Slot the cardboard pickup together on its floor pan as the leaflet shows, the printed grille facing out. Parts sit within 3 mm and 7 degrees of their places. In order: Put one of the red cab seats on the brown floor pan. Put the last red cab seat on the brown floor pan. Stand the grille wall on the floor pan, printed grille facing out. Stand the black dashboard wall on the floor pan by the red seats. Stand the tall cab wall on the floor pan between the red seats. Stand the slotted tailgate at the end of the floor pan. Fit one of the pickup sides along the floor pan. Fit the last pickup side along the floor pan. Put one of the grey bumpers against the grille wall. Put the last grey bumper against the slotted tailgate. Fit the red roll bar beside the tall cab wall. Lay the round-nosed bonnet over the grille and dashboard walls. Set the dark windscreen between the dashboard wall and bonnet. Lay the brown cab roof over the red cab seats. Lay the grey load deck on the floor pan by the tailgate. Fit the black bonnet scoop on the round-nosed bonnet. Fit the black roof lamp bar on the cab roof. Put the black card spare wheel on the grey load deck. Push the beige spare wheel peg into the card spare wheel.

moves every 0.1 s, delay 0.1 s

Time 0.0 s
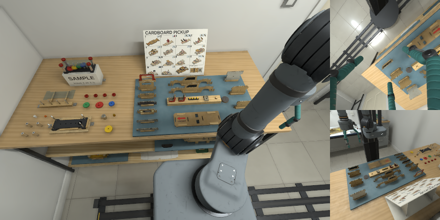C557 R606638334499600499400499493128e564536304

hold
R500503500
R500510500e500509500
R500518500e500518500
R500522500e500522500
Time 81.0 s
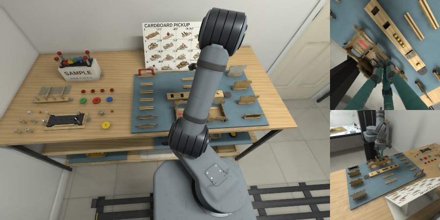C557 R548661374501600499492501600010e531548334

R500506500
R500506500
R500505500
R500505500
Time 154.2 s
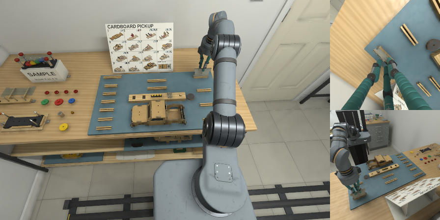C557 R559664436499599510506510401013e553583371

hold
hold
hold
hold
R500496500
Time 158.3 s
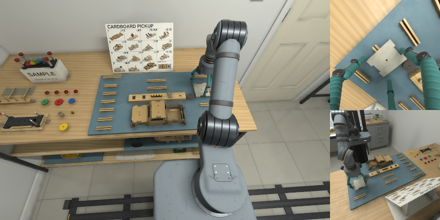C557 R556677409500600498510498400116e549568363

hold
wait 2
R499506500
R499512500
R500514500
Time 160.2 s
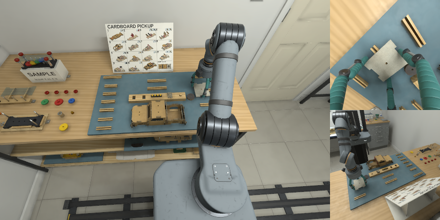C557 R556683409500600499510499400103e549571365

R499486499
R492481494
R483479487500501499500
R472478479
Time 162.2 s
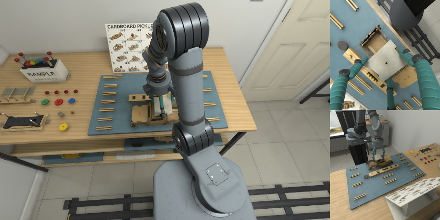C557 R497660361509600500506500400103e508542325

hold
hold
hold
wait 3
R500501500
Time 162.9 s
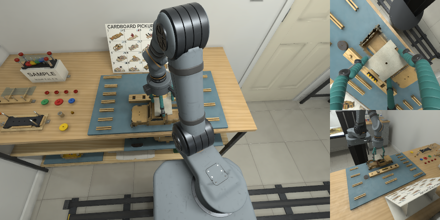C557 R497659361508600501506500400103e508542325

R500503500499500500500
R500505500
R500505500499499500500
R500505500
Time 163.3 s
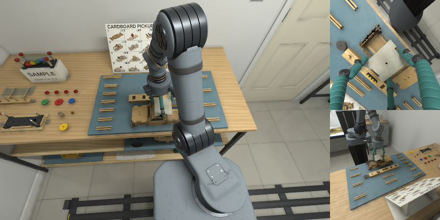C557 R497661361509600499506499400103e507543327

R500505500
R500504500
hold
hold
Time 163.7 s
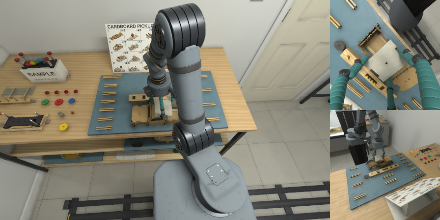C557 R497663361508600499507499400103e507543328

hold
R500500500499500500511
hold
hold
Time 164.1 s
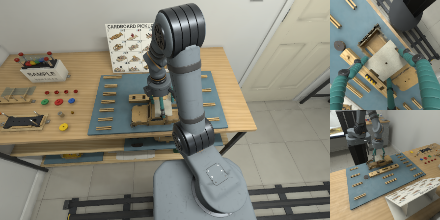C557 R497663361508600498507498400110e507543328

hold
hold
hold
R500494500
R500488500
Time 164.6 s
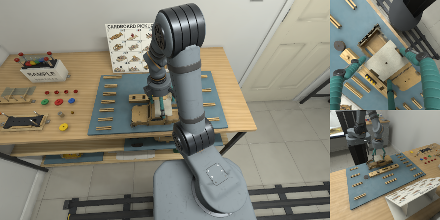C557 R497662361508600498507498400114e507543328

R500483500
R501481500500501500460e503494487
R504481500497504503460
R507483499493508507460
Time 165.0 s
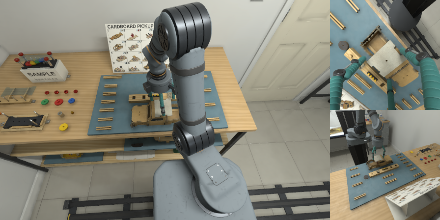C557 R498655361508600498506497400113e510541323

R512489500489513510460
R515495500486516512460
R514499499486516514460
R514501499486516514460
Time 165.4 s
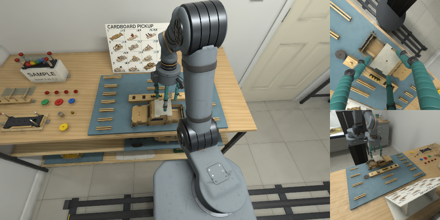C557 R503651361490598481487480403081e522542331

R514503499486517514460
R514504500486517514460
R513505500486517514500
R513505500487517514500
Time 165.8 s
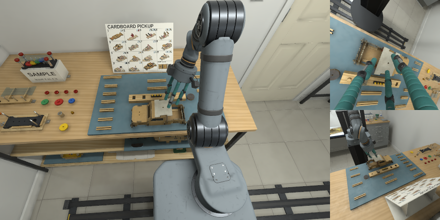C557 R508652360463587467471455416045e537548344

R513505500487516513500
R512506500486516513500
R511507500486517514500
R511507500486517514500
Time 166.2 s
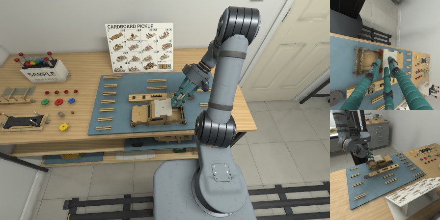C557 R514654360438569462463432436028e554558354

R511506500486516513500
R510507500486516513500
R509508501487517513500
R507508501487517513500
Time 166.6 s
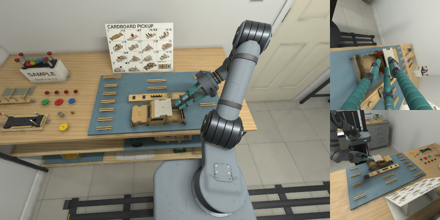C557 R518657360417546469467413463028e571572360

R505508500486517513500
R503509500486516513500
R497510501488515512500
R492509500490512509500
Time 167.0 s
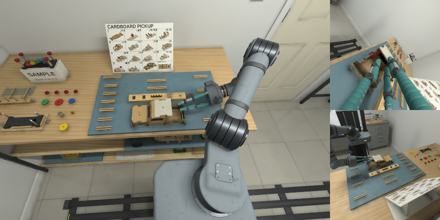C557 R520661361404522484480403489028e585589362

R487507499494507505500
R485504499497504502500
R489502499
hold
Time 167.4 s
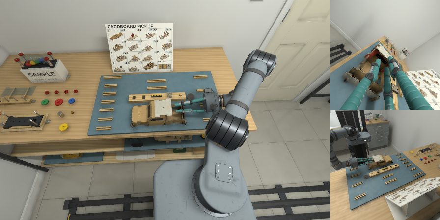C557 R514663361401513493487401500028e585594363

hold
hold
hold
hold
hold
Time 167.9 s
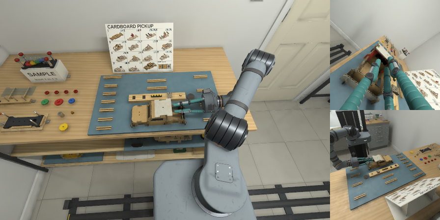C557 R514663361401514493486401499028e585594363

R495499500
R490498500
R489498500
R491499500
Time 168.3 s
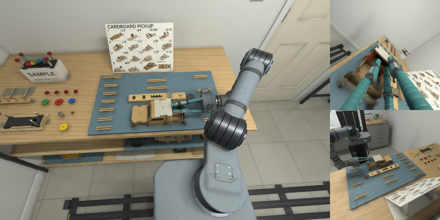C557 R511663361401514493486401499028e582593364

R495499500500499501500
hold
R501500500500500500500
R501500499500500500480
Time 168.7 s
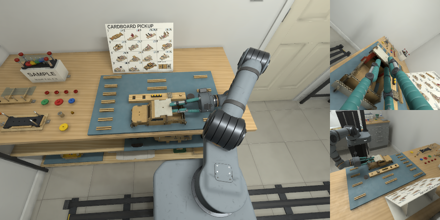C557 R509662361401513492487401499028e581594364

hold
hold
hold
hold
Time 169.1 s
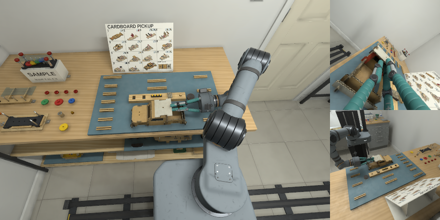C557 R510662360401513492487401499010e581594364

hold
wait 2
R500497500
R500494500
R500491500
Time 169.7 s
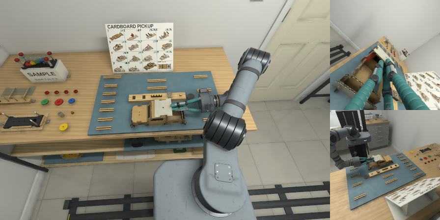C557 R510662360401513492487401499009e581592364

R500489500
R505485500500500499500
R512482501500500498500
R523481502500501496500
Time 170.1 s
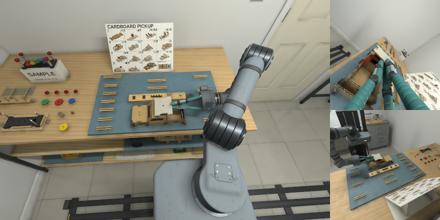C557 R511656360401515492485401499009e582585361

R531482502500501494500
R532491502500500494500
R527503502500500495500
R516517502501500497500
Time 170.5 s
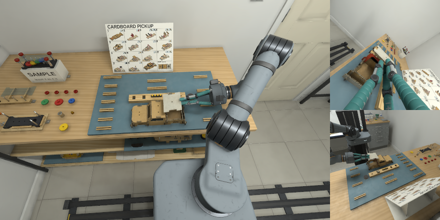C557 R524651362403524493476403499009e587576355

R505527500
R500529500
R499526500
R500519500
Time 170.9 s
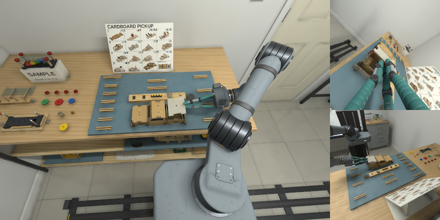C557 R526661362403525493475403498009e591587357

R500512500
R500506500
hold
hold
